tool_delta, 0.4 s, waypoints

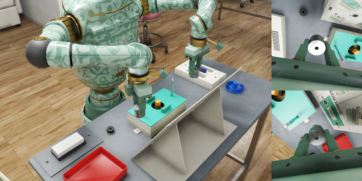R -3 572 693, 0 100 1, 39 1 -92, 39. L 236 565 932, 0 100 0, -71 0 -70, 39. Base. Camera 1536, -2 58 81, 100 3 0

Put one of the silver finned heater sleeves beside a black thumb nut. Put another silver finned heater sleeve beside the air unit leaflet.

R444503586499500534490 L562448565501501499490 B500500500
